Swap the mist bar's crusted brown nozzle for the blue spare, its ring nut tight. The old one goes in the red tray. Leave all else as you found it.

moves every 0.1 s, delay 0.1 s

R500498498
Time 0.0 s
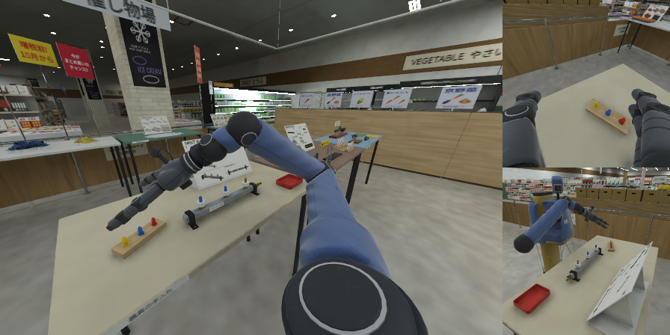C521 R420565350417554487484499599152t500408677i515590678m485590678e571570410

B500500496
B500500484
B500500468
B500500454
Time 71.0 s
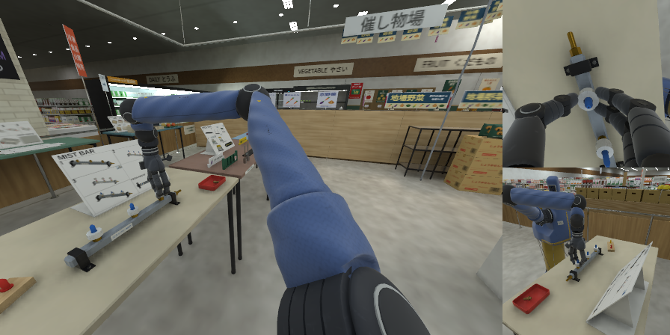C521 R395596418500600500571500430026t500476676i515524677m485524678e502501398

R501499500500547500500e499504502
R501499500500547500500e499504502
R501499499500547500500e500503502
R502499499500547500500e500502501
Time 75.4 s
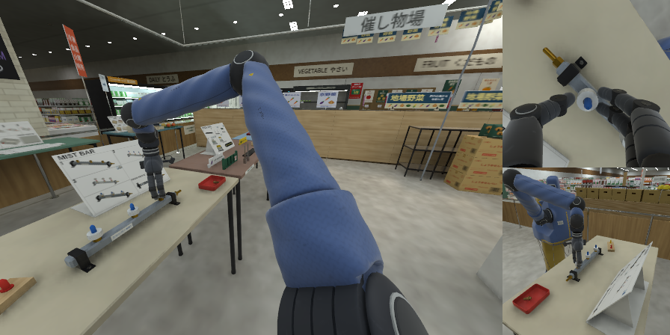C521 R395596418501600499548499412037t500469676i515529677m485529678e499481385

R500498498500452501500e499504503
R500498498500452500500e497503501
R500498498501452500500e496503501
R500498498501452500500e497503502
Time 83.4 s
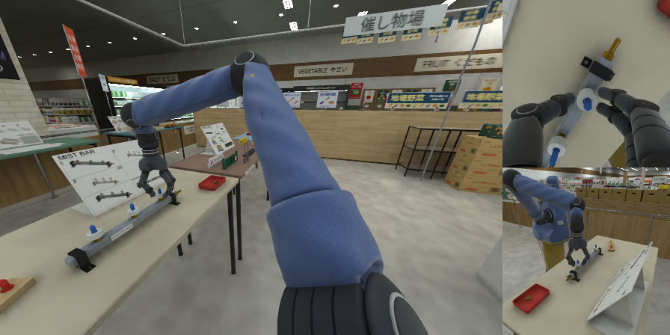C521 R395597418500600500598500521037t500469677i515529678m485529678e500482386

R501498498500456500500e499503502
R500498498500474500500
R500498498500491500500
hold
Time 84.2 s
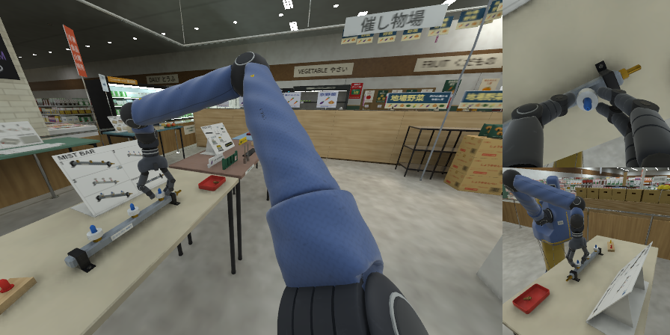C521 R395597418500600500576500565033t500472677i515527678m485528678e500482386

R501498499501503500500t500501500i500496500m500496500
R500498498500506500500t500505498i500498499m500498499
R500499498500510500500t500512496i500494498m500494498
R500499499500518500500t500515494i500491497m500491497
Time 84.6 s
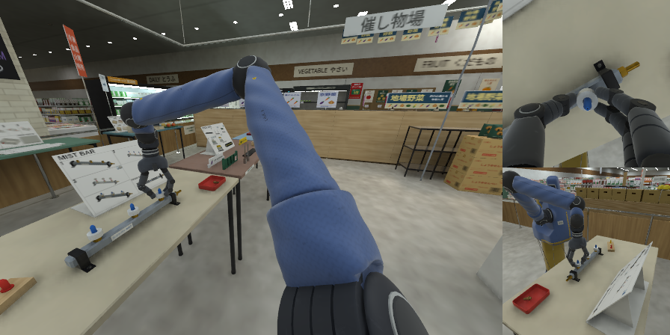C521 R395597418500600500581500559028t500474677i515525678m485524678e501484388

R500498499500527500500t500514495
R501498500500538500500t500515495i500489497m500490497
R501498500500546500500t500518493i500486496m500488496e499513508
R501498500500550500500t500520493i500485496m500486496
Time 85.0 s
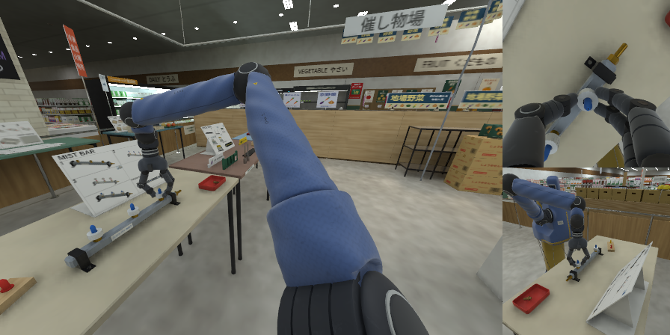C521 R395597418500600501599500517026t500475676i515524677m485523677e501487390

R500498500500550500500i500486496m500487496
R501498500500550500500t500519493i500487496m500488496e499514509
R501498499500550500500t500517493
R501498499500551500500t500515494i500489496m500490497
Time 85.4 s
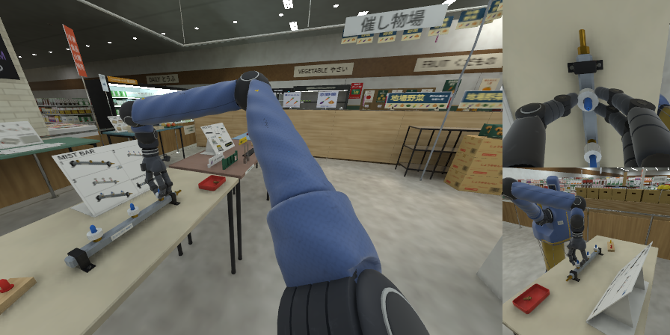C521 R395597418501600500584500446025t500476676i515524678m485523677e502492393

R501498499500551500500t500515495e499513507
R501498499500550500500t500514495m500491497
R501498499500549500500i500489497
R501498499500549500500e500512506
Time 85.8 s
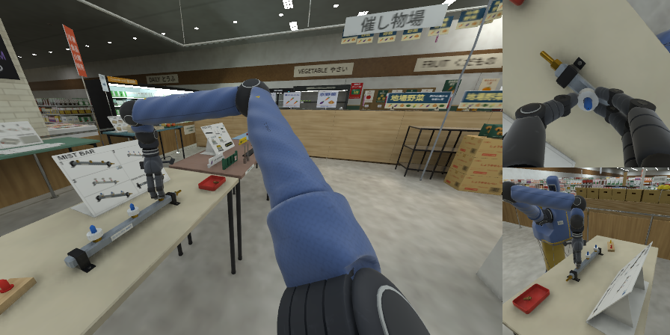C521 R396597418501600500524500403025t500476676i515524677m485523677e502497396

R501498499500549500500
R501498499500549500500e500510505
R501498499500548500500t500513495
R501498498500548500500e499506503
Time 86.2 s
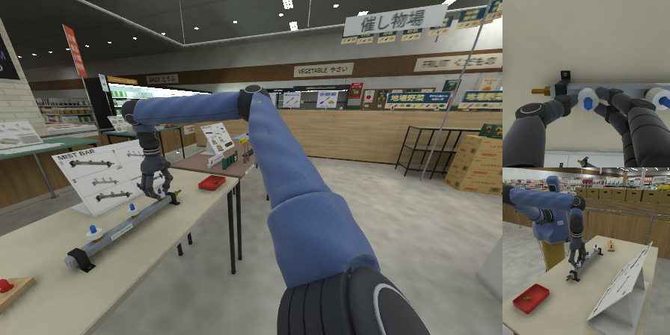C521 R396597418501600499453500412025t500476676i515524678m485524677e503501399

R500498498500548500500e499503501
R500498498500549500500e499503501
R500498499500549500500e499503501
R500498499500548500500e499502501
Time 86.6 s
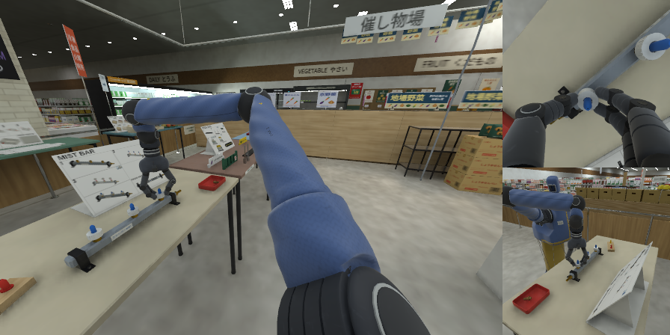C521 R396597418500600499406500465025t500476676i515524678m485523677e503503399

R500498499501548500500e500503501
R500498499500548500500e499503501
R500498499500548500500e499503501
R500498499500549500500e499502501
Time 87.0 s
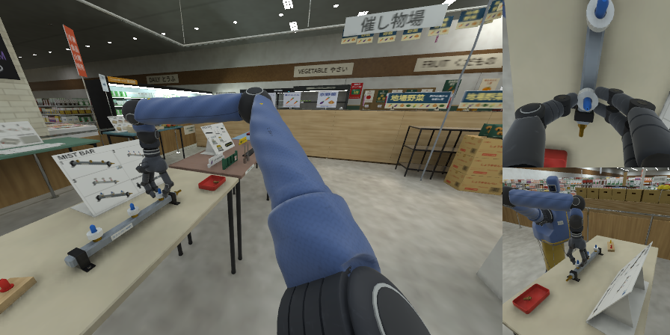C521 R396597418500600499406500535025t500475676i515524678m485523677e504503400

R500498499500549500500e499502501
R500498499500544500500
R500498499500526500500e498502501
R500498500500509500500
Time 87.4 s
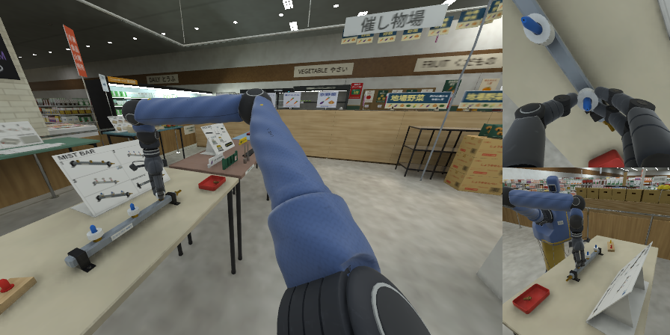C521 R396597417500600499447500585025t500475676i515524678m485523677e504504400

hold
Rt500515494
Rt500511496i500493497m500494498
R501498499501498500500t500503499i500498499m500498499e499498498
R501498499501497500500t500499500i500501500m500501500e499495497
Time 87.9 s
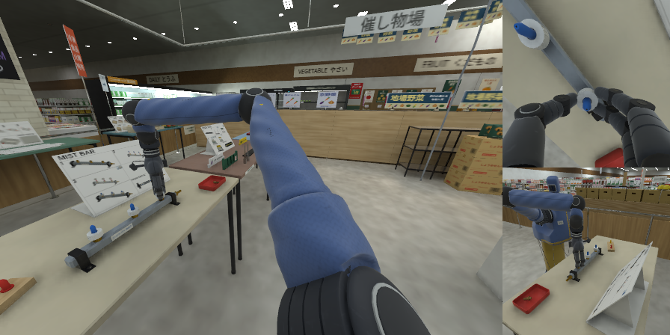C521 R396597417499600499450500587026t500474676i515523677m485522677e504503400

R501498499500494500500t500498500i500502500m500503500e498496498
R501498499500489500500t500497500i500503500m500504500
R501498500500480500500t500497500i500503500
R501498499500470500500
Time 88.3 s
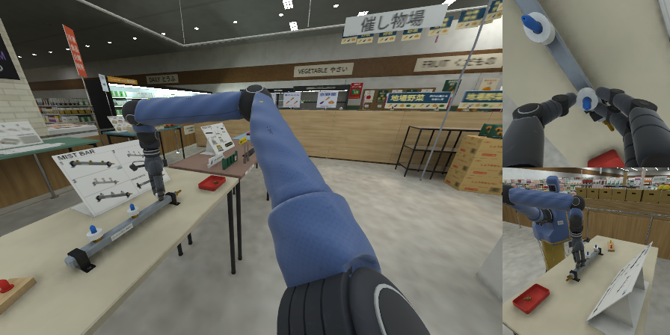C521 R396597417500600499440500580032t500472676i515526677m485526677e504501399

R500498499501460500500i500502500e497494496
R500498499501455500500t500499500m500502500
R500497499500453500500m500502501e496491494
R501498499500452500500t500499500i500501500m500502501
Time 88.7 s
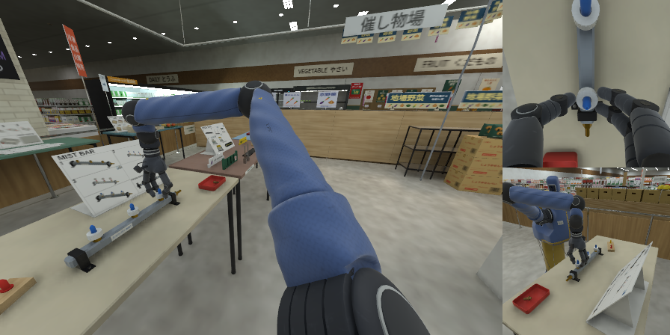C521 R396597418500600499405500531036t500470676i515529678m485528677e504498397

R500498500501452500500
R500499500501452500500e495491494
R500499499500452500500
R500498499500451500500e494490492
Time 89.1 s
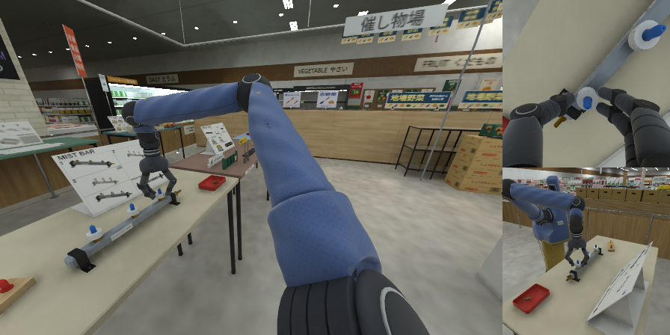C521 R396597418500600499408500462038t500469676i515529678m485529678e503494394

R500498499500450500500
R500498499501450500500
R499498499501450500500e494489491
R500498499501450500500
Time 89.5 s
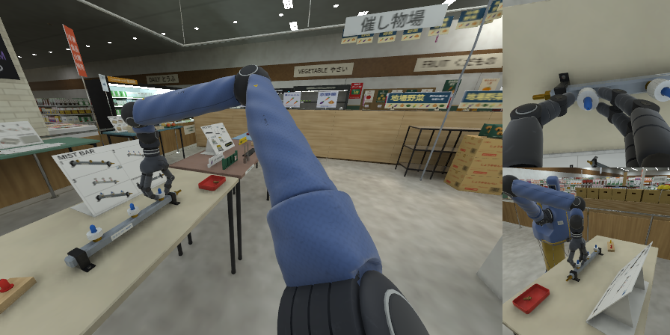C521 R396597418501600499458500409038t500469676i515529678m485529678e501489391

R500498498500449500500e493488490
R500498498500450500500
R499497498501452500500e495494495
R499498498501453500500e497500500
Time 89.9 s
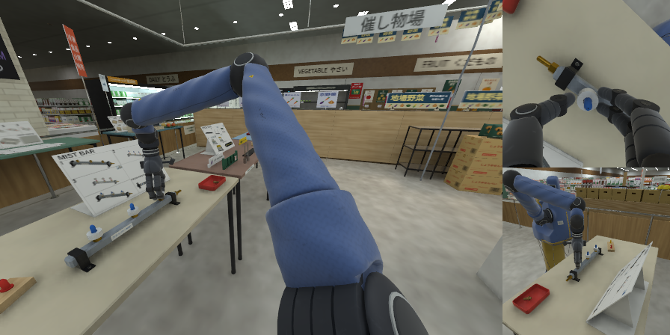C521 R396597418501600500531500405038t500469676i515529678m485529678e499482386

R499499499500452500500e498503502
R500499499500452500500e499503502
R500498498500452500500e499503501
R500497497500452500500e499503501
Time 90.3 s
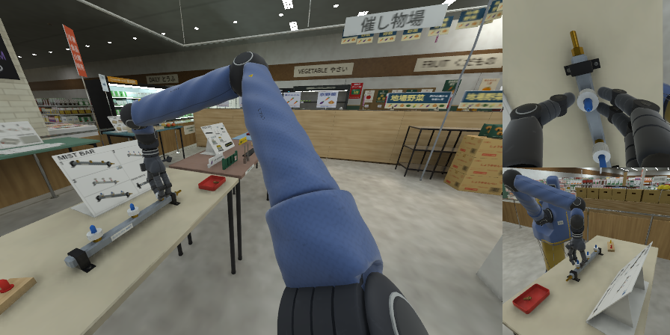C521 R395597418501600500586500449038t500469676i515529678m485529678e499482386

R500498497500452500500e499503502
R500498498501452500500e500502502
R501499498501453500500e500503502
R501498498500452500500e500503502
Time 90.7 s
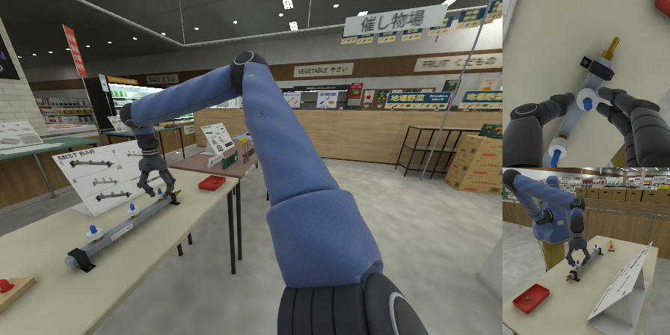C521 R395597418500600501598500519038t500469676i515529678m485529678e499482386

R501498498500452500500e499503502
R501498498500452500500e499503502
R501499498500454500500e499503502
R500498499500469500500
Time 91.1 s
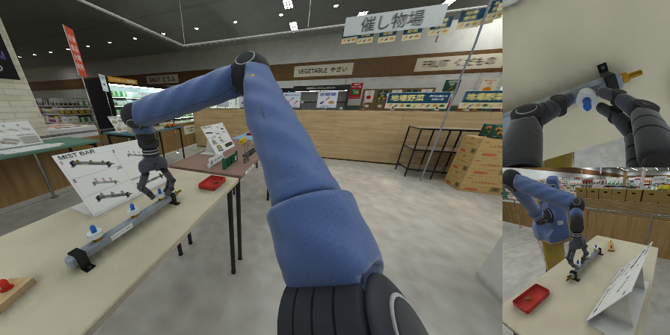C521 R395597418500600500562500578038t500469676i515529678m485529678e500482386

R500498499500487500500
R500498498
hold
Rt500502500i500499500m500497500
Rt500505500i500496500m500495500e499508505
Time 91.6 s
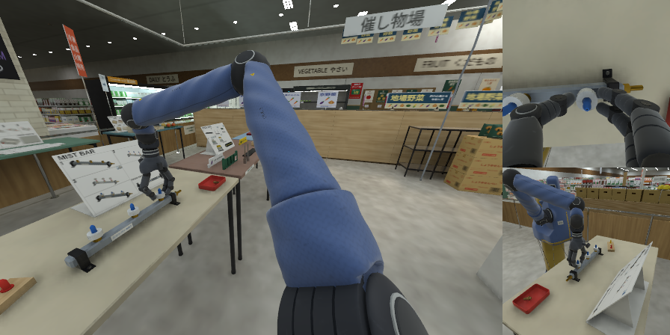C521 R395597418500600500545500589038t500469676i515529678m485529678e500481385

R500498498500501500500m500495500
R501499498500502500500t500505500i500496500m500495500e500509506
R501498498500503500500t500499500i500496500m500496500
R500499499500505500500t500499500i500496501m500499500
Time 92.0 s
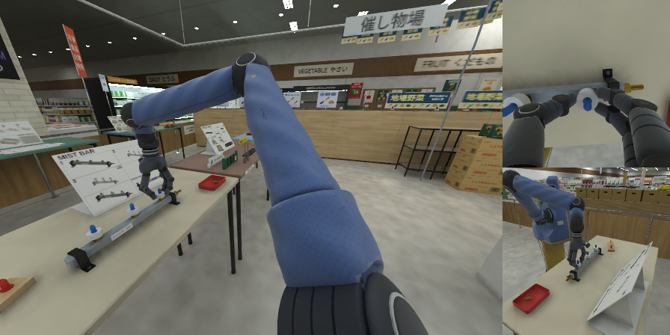C521 R395597417500600500547500588030t500473677i515526678m485525678e501483387

R500499499500509500500t500506498i500497499m500495498
R500499498500517500500t500515495i500492497m500489496
R500498498500525500500t500522492i500487495m500483494
R500498499500536500500t500521492i500487495m500483494
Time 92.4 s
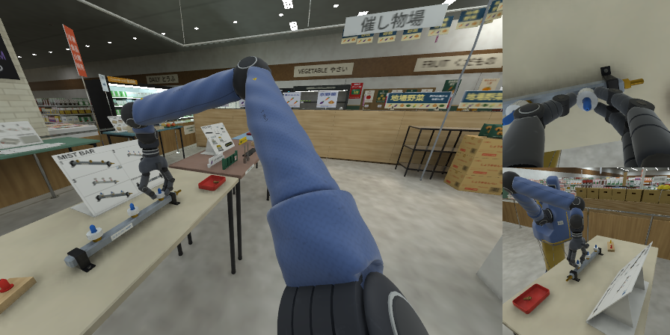C521 R395597417500600500560500580027t500474676i515523677m485524678e501485388

R500498499500545500500i500486495m500482494
R500498499500550500500e498514509
R500498499500550500500i500487496
R500498499500550500500
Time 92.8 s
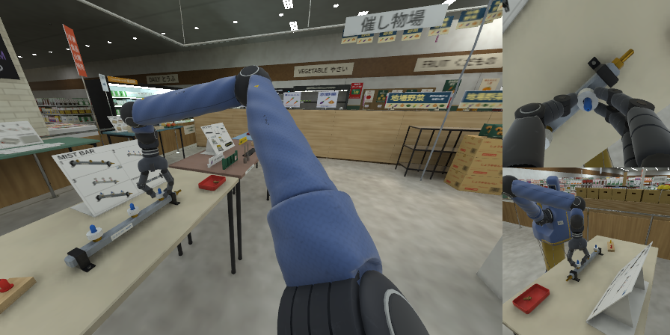C521 R395597418500600500595500531025t500475676i515522677m485524678e502490391

R501498499500549500500e498513508
R501498499500549500500
R501498499500549500500
R501498499500549500500e498512506
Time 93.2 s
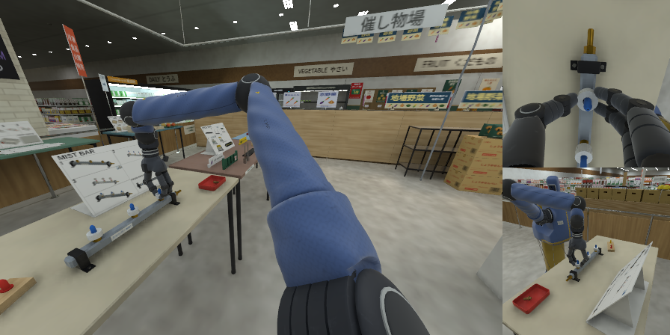C521 R395597418500600500591500458025t500475676i515522677m485524678e502495395

R501498499500550500500t500519493i500488496m500484494
R501498499500549500500
R501498499500549500500t500518493i500489496e499512506
R501498499500549500500
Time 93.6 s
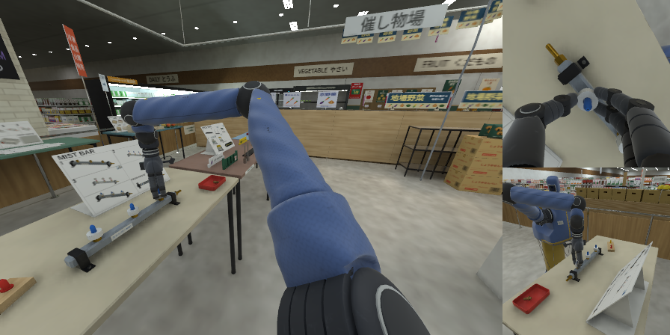C521 R396597418500600500539500408025t500475676i515522677m485524678e502499398

R501498499500548500500e499510505
R501498499500547500500e499507503
R501498498500548500500e499505502
R501498498500547500500e499504502
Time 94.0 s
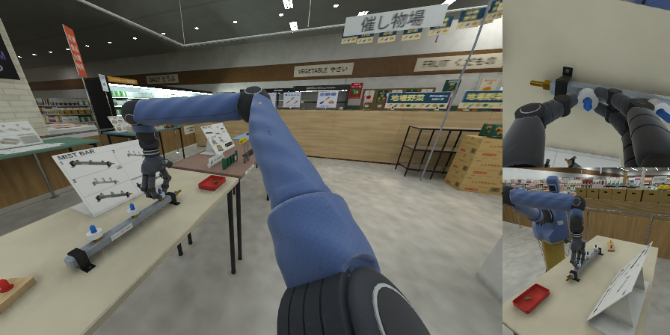C521 R396597418501600500469500405025t500476676i515522677m485524678e503502399

R501498498500547500500e500503501
R501498498500547500500e500502501
R501497498500547500500e500503501
R500498498500547500500e500503501
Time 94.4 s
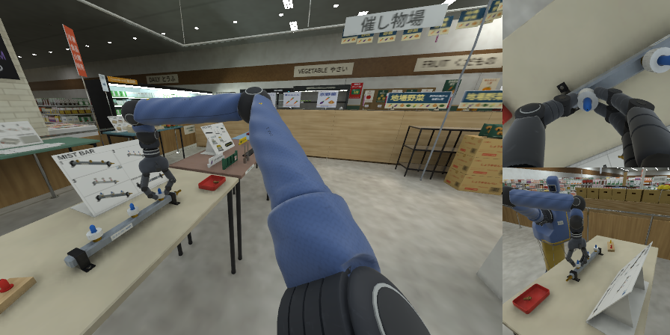C521 R396597418500600500414500448025t500476676i515522677m485524678e503503399

R500498498500547500500e500503501
R500497498500545500500e499495497
R500498498500542500500e498481490
R500497499500537500500e498480489
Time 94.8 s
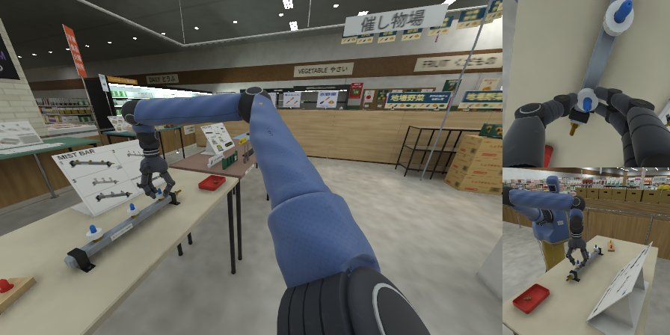C521 R396597417500600499401500514025t500476676i515522677m485524678e503502399

R500497499500530501500t500519493i500488496m500482494
R500497499500522501500e500503501
R501497499500514500500
R501497499500507500500
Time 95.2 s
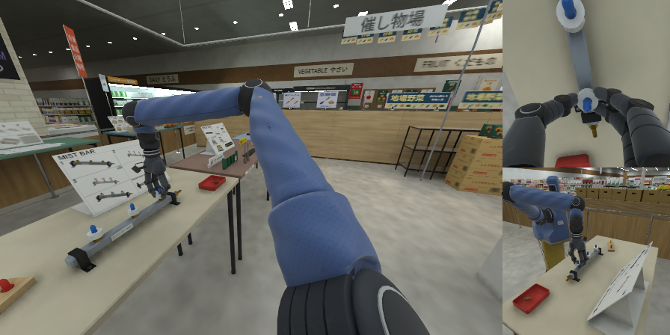C521 R396597417500600499417500556024t500476676i515521677m485523678e504497397

hold
Rt500517494i500490497m500484495
R501497499501501500500
hold
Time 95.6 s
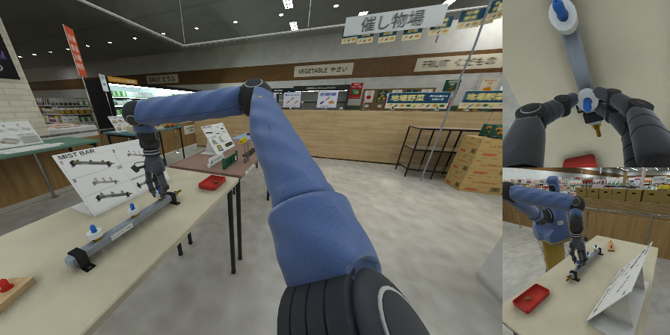C521 R396597417500600499421500561023t500476676i515521677m485524678e504497397

hold
R501498500500507500500t500515495i500492497m500485495
R501498500500514500500t500514495
R501498500500515500500i500493497
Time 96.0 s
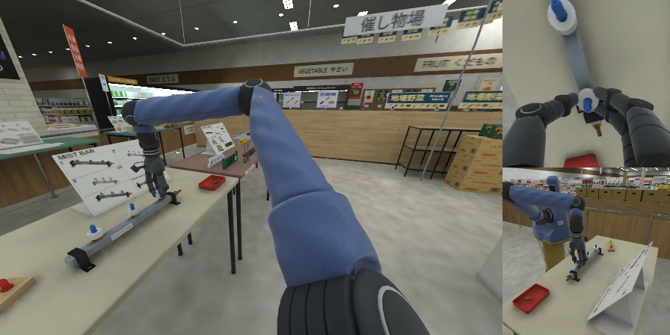C521 R396597417500600500423500564023t500476676i515521677m485524678e504497397

R501498500500513500500t500513495m500486495
R501498500500509500500i500494498
R501498500500506500500
Rt500514495i500494498
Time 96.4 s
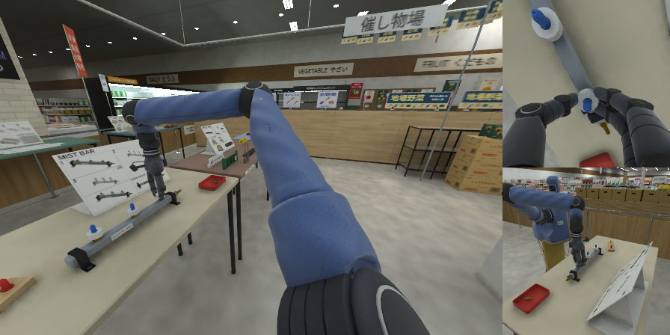C521 R396597417499600499435500576024t500476676i515521677m485524678e504499398

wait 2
Rt500507498i500497499m500493498
Rt500499500i500499500m500499500
R501497500t500498500i500502500m500501500
Rt500498500i500503500m500503500
Rt500497500i500504500m500504500
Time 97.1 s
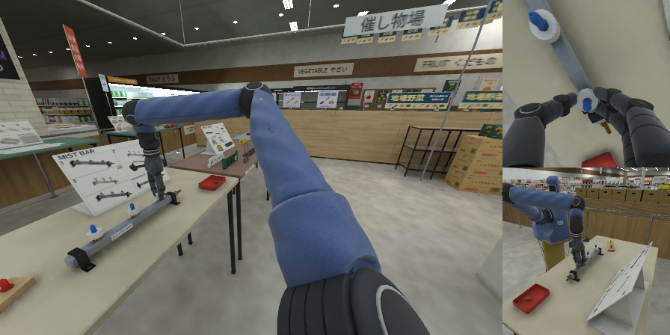C521 R396597417499600499437500577027t500474676i515522677m485525678e504499398

Rt500493500i500509500m500508500
Rt500484500i500520500m500515500
Rt500478500i500528500m500522500
Rt500479500m500521500
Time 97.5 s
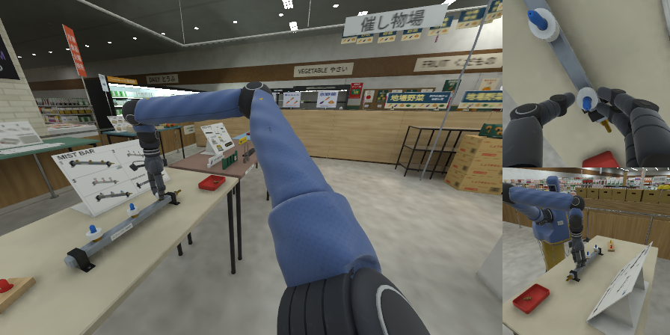C521 R396597417499600499437500578043t500466677i515531678m485532678e504499398

Ri500513500
Rt500494500i500504500
hold
hold
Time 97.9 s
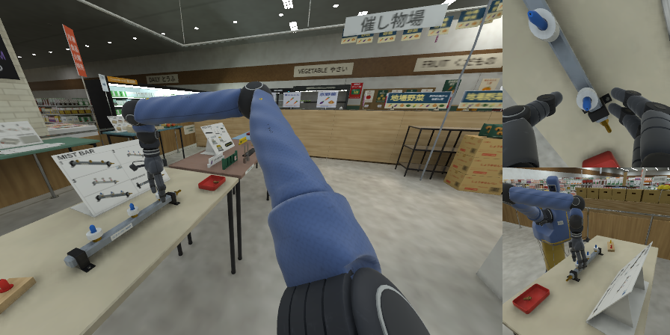C521 R396597417499600499437500578084t500446677i515553678m485553678e504499398

R501497498
R501492498e497492495
R500483498e496481489
R501471497502499501500e501477487
R503462496504496503500e510480490
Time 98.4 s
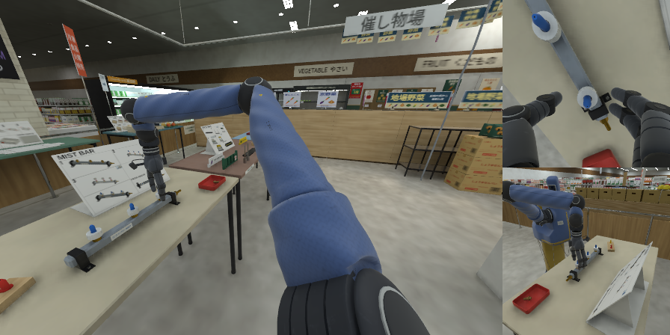C521 R396594417500600499437500578084t500446677i515553678m485553678e504494395

R508456491509491507500e530482494
R514451485516484511500e554484497
R518451481521479514500e566488498
R517455479523479514500e563500501
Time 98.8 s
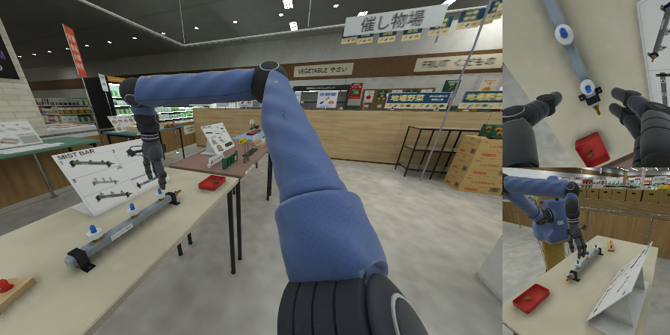C521 R399577414489599512428484567084t500446677i515553678m485553678e518486391

R514465482520483510500e549507503
R509476489515488506500e532506502
R504485493509493504500
hold
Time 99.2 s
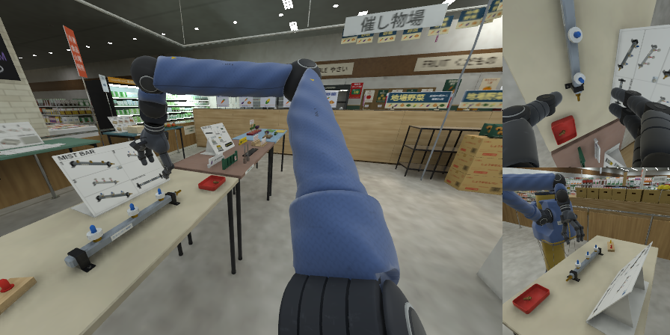C521 R404561409468588534419456538084t500446677i515553678m485553678e538485392

R501497498501500500500
hold
hold
hold
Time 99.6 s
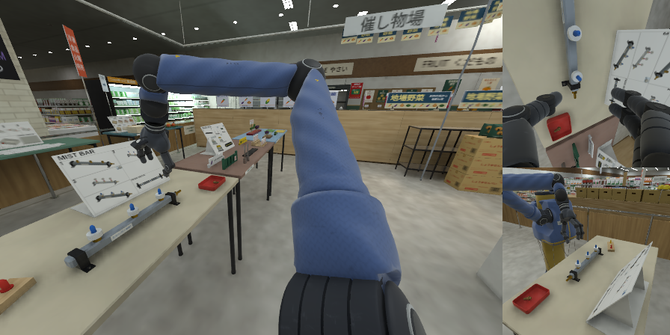C521 R404560408466587536419453535084t500446677i515553678m485553678e541485391

hold
hold
hold
hold
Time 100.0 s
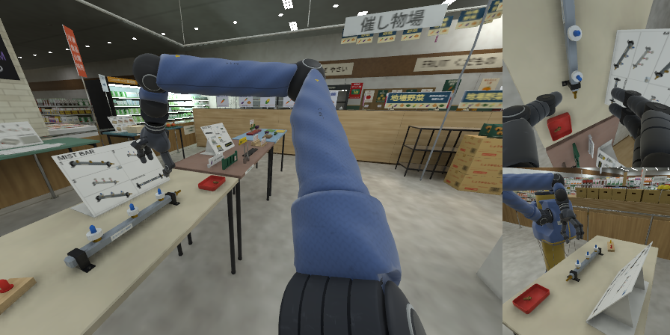C521 R404560408466587536419453535084t500446677i515553678m485553678e541485391

hold
hold
hold
hold
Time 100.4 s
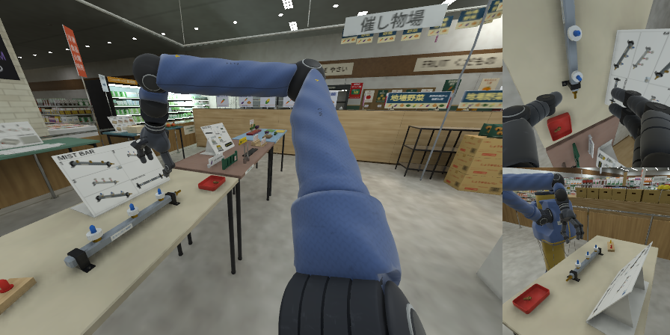C521 R404560408466587536419453535084t500446677i515553678m485553678e541485391

done
